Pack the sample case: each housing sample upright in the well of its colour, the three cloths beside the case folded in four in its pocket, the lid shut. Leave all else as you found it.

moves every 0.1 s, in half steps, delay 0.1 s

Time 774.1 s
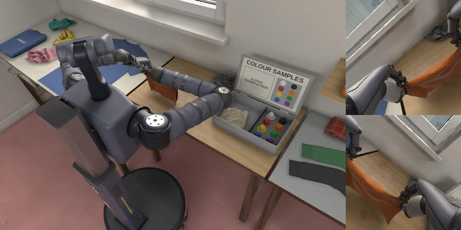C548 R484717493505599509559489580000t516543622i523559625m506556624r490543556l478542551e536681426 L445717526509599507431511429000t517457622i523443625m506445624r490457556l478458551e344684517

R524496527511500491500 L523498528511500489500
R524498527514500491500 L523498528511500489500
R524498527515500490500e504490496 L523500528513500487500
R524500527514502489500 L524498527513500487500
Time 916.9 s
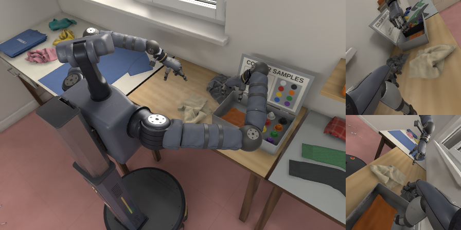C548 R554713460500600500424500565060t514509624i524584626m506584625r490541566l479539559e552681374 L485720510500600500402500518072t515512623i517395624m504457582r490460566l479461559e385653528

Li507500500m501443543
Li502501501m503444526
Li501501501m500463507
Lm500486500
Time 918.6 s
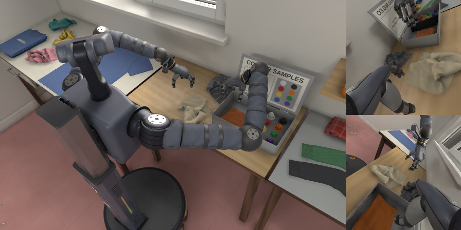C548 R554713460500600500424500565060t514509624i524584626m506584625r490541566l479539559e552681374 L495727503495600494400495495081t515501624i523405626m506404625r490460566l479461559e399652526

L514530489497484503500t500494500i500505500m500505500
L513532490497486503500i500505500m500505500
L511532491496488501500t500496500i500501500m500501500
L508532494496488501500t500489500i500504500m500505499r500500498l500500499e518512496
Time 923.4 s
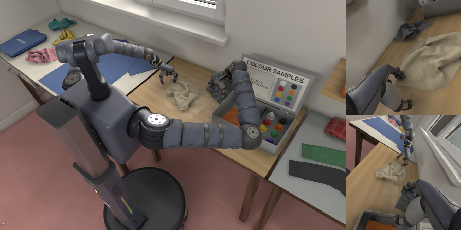C548 R537711470500600499447501585060t514509624i524584626m506584625r490541566l479539559e552680375 L471745537493599487403490476059t515490624i523416626m506416625r490460566l479461560e379662529

R477500514499514501500 L497504537
R477500514499514501500 L500504537
R479500513499514501500 L500504537
R479502513499514501500 L503504537m500498501
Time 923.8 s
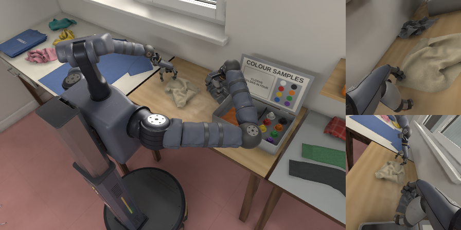C548 R533711473499600498456501590060t514509624i524584626m506584625r490541566l479539559e552680376 L471745545493599487403490476059t515490624i523416626m506416625r490460566l479461560e379664529

R479502513496514501500 L503504537
R479500513497514500500 L505504535
R480500511499514501500 L505504535m500498500
R482502513499516501500 L505504535
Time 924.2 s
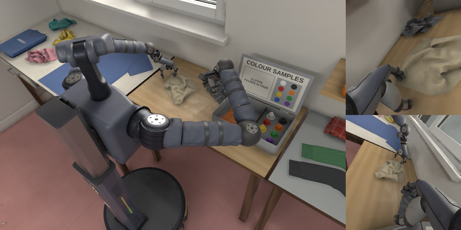C548 R528711475498600496466503594060t514509624i524584626m506584625r490541566l479539559e552680379 L472745552493599487403490476059t515490624i523416626m506416626r490460566l479461560e381667529

R482502513499516501500 L506504534
R482502513499514501500 L509504534m500498500e521510498
R483502511499514501500 L509504534e523504497
R483502509497514500500 L509504534m500497501
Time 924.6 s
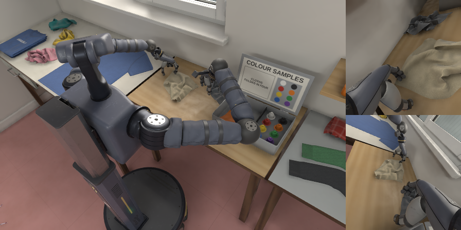C548 R524711478496600496477503597060t514509624i524584626m506584625r490541566l479539559e552680381 L473746559493599487403490476059t515490624i523416626m507417625r490460566l479461560e385670529

R483504509497514500500 L510502532
R485504510497514503500 L513502532
R485504510497514503500e500494511 L513504532
R486504509497514500500 L514504531
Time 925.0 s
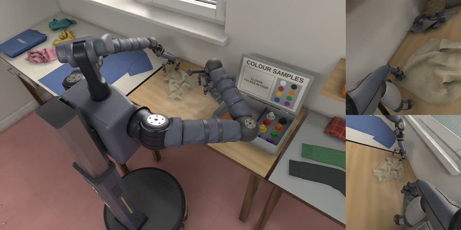C548 R521712480495600494487505599060t514509624i524584626m506584625r490541566l479539559e552681384 L475745566493599487403490476059t515490624i523416626m507416625r490460566l479461560e390672529

R487504507497514500500 L514504531
R489506506499514501500 L514504531
R492506506499512501500 L513504527m499497501
R493504504500508500500 L510504518
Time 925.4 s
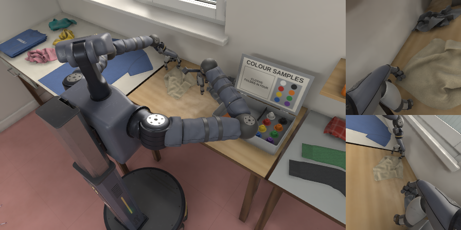C548 R518713481493600493497507600060t514509624i524584626m506584625r490541566l479539559e552680387 L478745572493599487403490476059t515490624i523416626m507416625r490460566l479461560e398675527

R496502504500504500500 L507504510
hold
hold
R500500500
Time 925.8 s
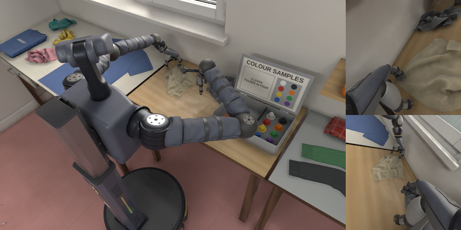C548 R517713481493600493500507600060t514509624i524584626m506584625r490541566l479539559e551680388 L479745574493599487403490476059t515490624i523416626m506416625r490460566l479461560e402676526

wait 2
R500500506
R497502514499502501500
R495502526
R492504537
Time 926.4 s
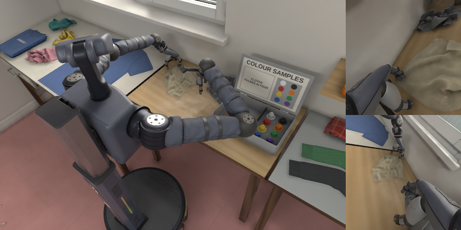C548 R517714483492599493501507600060t514509624i524584626m506584625r490541566l479539559e551680389 L479745574493599488403490476059t515490624i523416626m506416625r490460566l479461560e402676526

R489506545500502500500
R491508550499504501500
R491510550499504501500
R491512550499504501500
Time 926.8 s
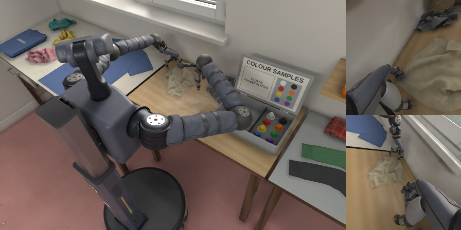C548 R515715493492599492502508600060t514509624i524584626m506584625r490541566l479539559e549681398 L479745574493599488403490476059t515490624i523416626m506416625r490460566l479461560e402676526

R489514548
R490514547500504500500
R492518542500504500500
R493520541499504501500 Lm500498500
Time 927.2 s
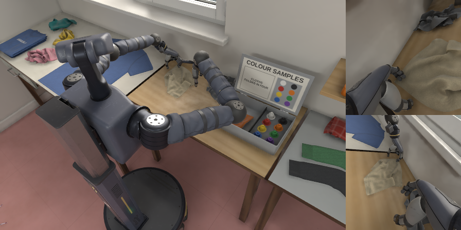C548 R512718502491599491505509599060t514509624i524584626m506584625r490541566l479539559e546683408 L479745574493599488403490476059t515490624i523416626m506416625r490460566l479461560e402676526

R495520540
R495520540499502501500
R493522538499504501500
R493522535
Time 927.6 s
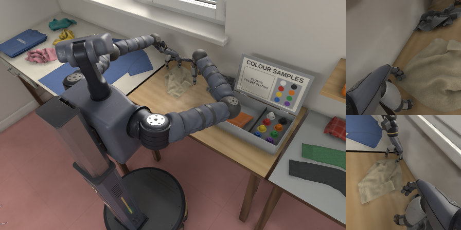C548 R511722511489599490507511599060t514509624i524584626m506584625r490541566l479539559e542684416 L479745574493599487403490476059t515490624i523416626m506416625r490460566l479461560e402676526

R495524534
R496526533500502500500 Lm500498501
R496530530
R496534527
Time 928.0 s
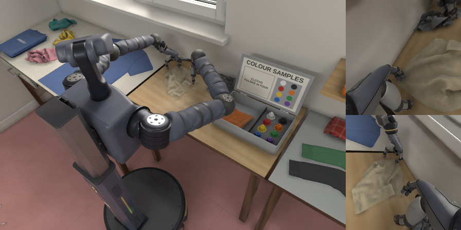C548 R510727518489599490508511599060t514509624i524584626m506584625r490541566l479539559e537686422 L479745574493599487403490476059t515490624i523416626m506416625r490460566l479461560e402676526

R497538525e485508519
R497540525
R499538524
R499536518
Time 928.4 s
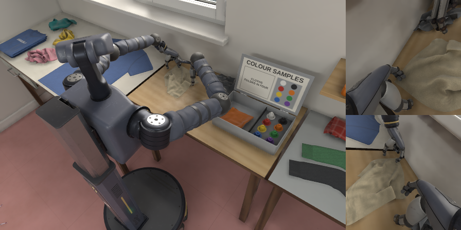C548 R509736524489599490508511599060t514509624i524584626m506584625r490541566l479539559e533689427 L479745574493599488403490476059t515490624i523416626m506416625r490460566l479461560e402676526

R499526513
R500518508
R500518506
R500522503
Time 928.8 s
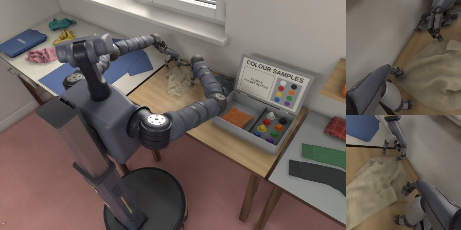C548 R509740526489599490508511599060t514509624i524584626m506584625r490541566l479539559e531691428 L479745574493599488403490476059t515490624i523416626m507416625r490460566l479461560e402676526

R501524501 Lm499498501
R500520500
R500516500
R501510501
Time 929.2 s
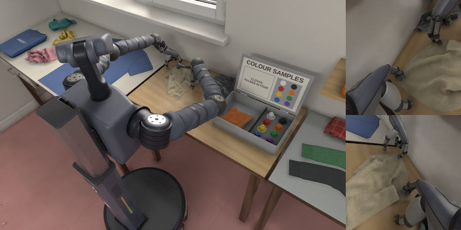C548 R509745526489599490508511599060t514509624i524584626m506584625r490541566l479539559e530693428 L479745574493599487403490476059t515490624i523416626m506416625r490460566l479461560e402676526

R503506503
R506504500m500501500
R513504501
R518502501
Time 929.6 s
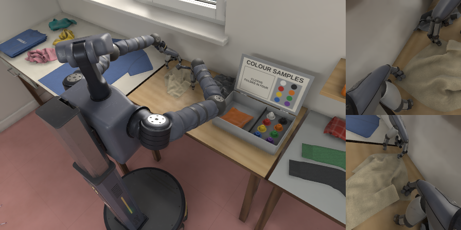C548 R509746526489599490508511599059t514509624i524584626m507583625r490541566l479539559e530693428 L479745574493599487403490476059t515490624i523416626m506416625r490460566l479461560e402676526

R521502504m500502500 Lm500498501
R523502505
R521502510m499502501
R521502513
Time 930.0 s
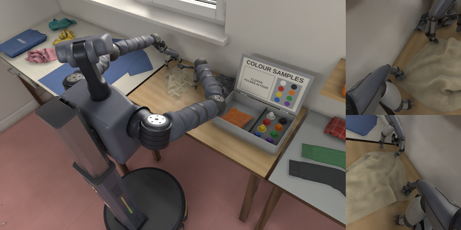C548 R514746527489599490508511599060t514509624i524584626m507584625r490541566l479539559e529693429 L479745574493599488403490476059t515490624i523416626m506416626r490460566l479461560e402676526

R521502513
R521504513
R520504514 Lm500498500
R520504517
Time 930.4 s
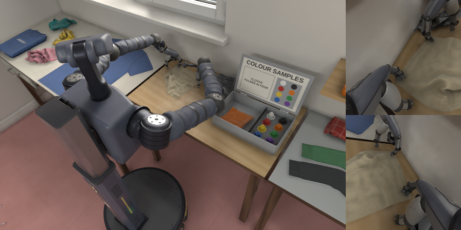C548 R518745530489599490508511599060t515509624i524584626m506584625r490541566l479539559e528692430 L479745574493599488403490476060t515490624i523416626m506415626r490460566l479461560e402676526

R520504517
R519504515
R519504515
R520504517
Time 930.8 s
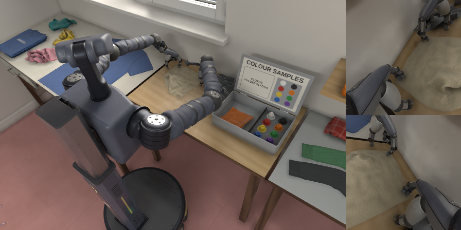C548 R522745533489599490508511599060t515509624i524584626m506584625r490541566l479539559e526691434 L479745574493599488403490476060t515490624i523416626m506415625r490460566l479461560e402676526

R517504517
R514504514
R509504511m500502500
R507504507
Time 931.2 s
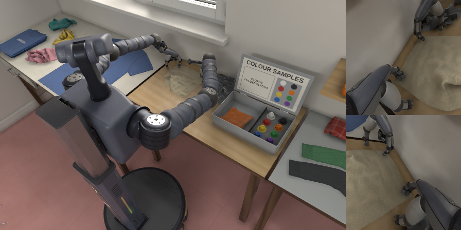C548 R525745536489599490508511599060t515509624i524584626m506584625r490541566l479539559e522690437 L479745574493599488403490476060t515490624i523416626m506415625r490460566l479461560e402676526

Lm500499501
Rm500502501
Lm500499501
hold
Lm500499500
L500500500
L500492500
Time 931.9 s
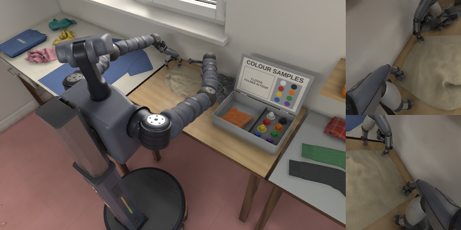C548 R525745537489599490508511599060t515509624i524584626m506584625r490541566l479539559e521689439 L479745574493599488403490476060t515490624i523416626m507415625r490460566l479461560e402676526

R500504500 L500480497
L500468494m500501500
L496460484
L490458476
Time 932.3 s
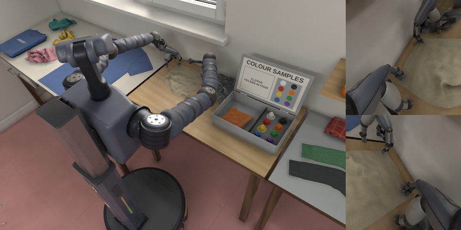C548 R525745537489599490508511599060t515509624i524584626m507584625r490541566l479539559e521689438 L479741573492599487403489476060t515490624i523416626m507415625r490460566l479461560e400674527

L484460468e451460510
L481466462e449458509
L481476459
Rm499503501 L481484456
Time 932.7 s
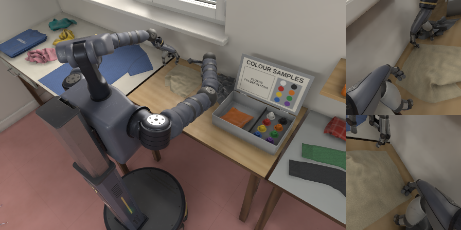C548 R525745537489599490508511599060t515509624i524584626m506584625r490541566l479539559e521689439 L475733566492599488403490476060t515490624i523416626m507415625r490460566l479461560e390666529

L483492455
L483496455
Rm500503500 L484498453
L483498452
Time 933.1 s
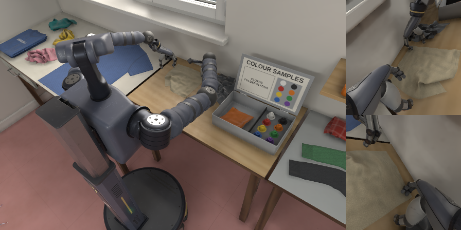C548 R525745537489599490508510599060t515509624i524584626m506584626r490541566l479539559e521689439 L471731557492599488404489476060t515490624i523416626m507415625r490460566l479461560e381662529

L483498452e467478496
L481500451
L483500452
L483502455
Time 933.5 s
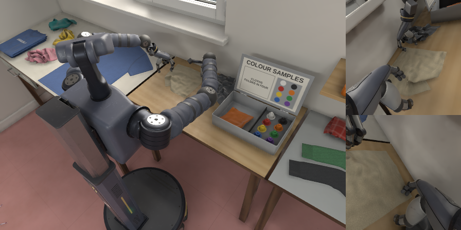C548 R525745537489599490508511599060t515509624i524584626m506585625r490541566l479539559e521689439 L467731545492599488403490476060t515490624i523416626m507415625r490460566l479461560e373658528

L483510458
L481518459
Rm500502501 L486522463
L487522470e493498499
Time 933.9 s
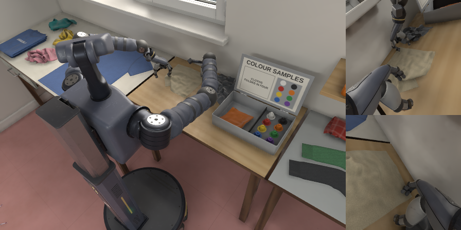C548 R525745537489599490508511599060t515509624i524584626m506585625r490541566l479539559e521689439 L464733537492599488403490476060t515490624i523416626m507415625r490460566l479461560e369657528

L490518479
L496510487
L497506494
hold
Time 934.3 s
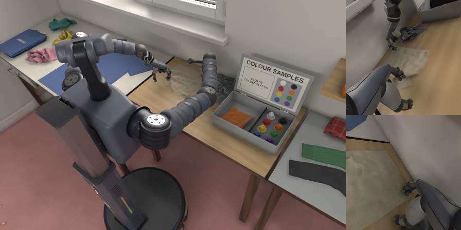C548 R525745537489599490508511599060t515509624i524584626m506585625r490541566l479539559e521689438 L462736533492599487403489476060t515490624i523416626m507415625r490460566l479461560e368657527

hold
hold
L500512497
L500524494
L500530494
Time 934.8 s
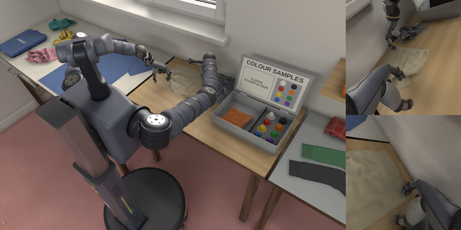C548 R525745537489599490509510599060t515509624i524584626m506585625r490541566l479539559e521689438 L462739532492599487404489476060t515490624i523416626m507415625r490460566l479461560e368658528

L501530499
L500528500
L500522500
L500518500
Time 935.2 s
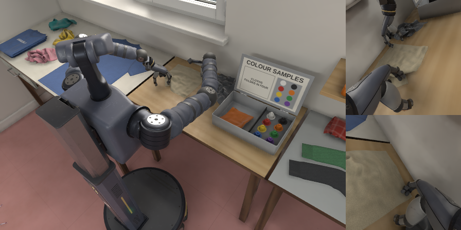C548 R525745537489599490509510599060t515509624i524584626m506584625r490541566l479539559e521689438 L462744532492599487403489476060t515490624i523416626m507415625r490460566l479461560e369660528

L500512500
L499506501
L494504500
L489504500
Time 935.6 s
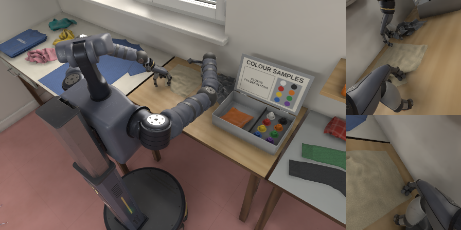C548 R525745537489599491508510599060t515509624i524584626m506585625r490541566l479539559e521689438 L462745532493599488403490476059t515490624i523416626m507416625r490460566l479461560e370661528

Rm500501500 L484504499
L480504497m499500500
L479504499
L477504500
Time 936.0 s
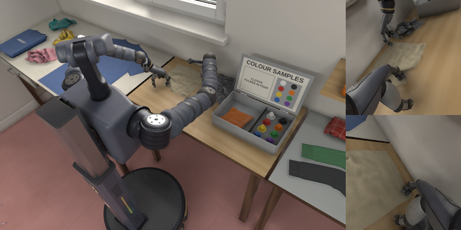C548 R525745537489599490508510599060t515509624i524584626m506585625r490541566l479539559e521689438 L459746531493599488403490476060t515490624i523416626m506415625r490460566l479461560e367661528

Rm500501501 L477504500m500501501
L476504502m500501501e484494496
L477504503
L479504504
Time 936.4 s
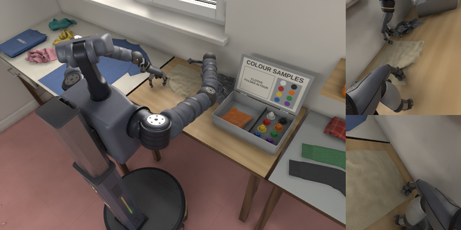C548 R525745537489599491509510599060t515509624i524584626m506585625r490541566l479539559e521689439 L454745532493599488403490476060t515490624i523416626m506415625r490460566l479461560e363661527

L477504506
L476504507
L477504506
L479504507
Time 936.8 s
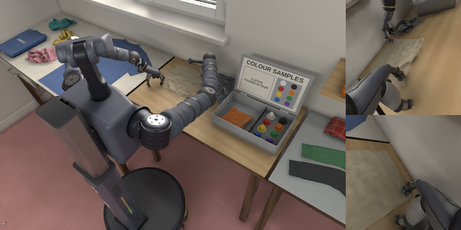C548 R525745537489599491509510599060t515509624i524584626m506584625r490541566l479539559e521689438 L450745533493599488403490476059t515490624i523416626m506416625r490460566l479461560e359661526

L480504509
L480504509
L483504509
L487504507
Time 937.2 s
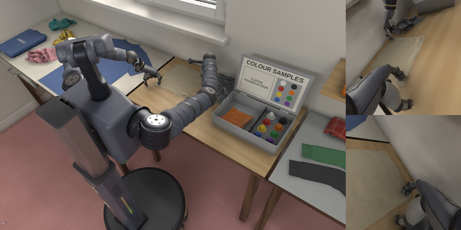C548 R525745537489599491509510599060t515509624i524584626m506584625r490541566l479539559e521689438 L446745534493599488403490476059t515490624i523416626m506416625r490460566l479461560e355662524

L492504506
hold
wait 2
R500500500 L497500500
R500494500t501502500i499499500m500499500 L497494500t500499500
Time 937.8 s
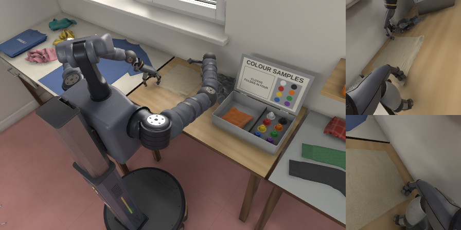C548 R525745537489599491509510599060t515509624i524584626m506585625r490541566l479539559e521689438 L445745535493599488403490476059t515490624i523416626m506416625r490460566l479461560e354662524

R500484500t500501500 L500484500i500501500m500502500
R499476499500502500500 L501476501500498500500i501500500m500501500
R497474497501508499500t500501500m500499500 L504474504501492499500i500501500m500501500
R496478496503512497500e520488486 L510478510503488497500i501500500
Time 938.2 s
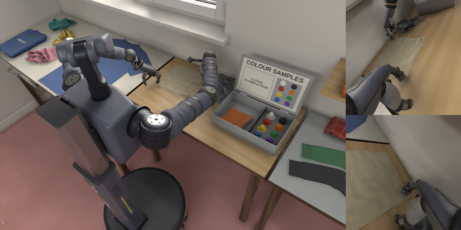C548 R525743537489599490509511599058t515510624i523583626m506584626r490541566l479539559e522688438 L445743535493599487404490476058t515489624i524416626m506417626r490460566l479461560e353661524

R496482493503514497500t500506500i500498500m500497500r500500499 L517482520503486497500t500495500i500502500m500503499r500500499l500500499
R494484492503516497500t500501500i501500500m500499500r500499500 L524484527504484499500t500499500i500500499m500501500r499500500l501500500
R491488489503516497500t500505500i500498500m500497500 L530488532504484499500t500495500i499503500m500503500r500500499
R489490489503516497500t500499500i500499500m500499500r500500501 L533490535503484497500t499500500i500501500m500501500r500500501l500500501e533490510
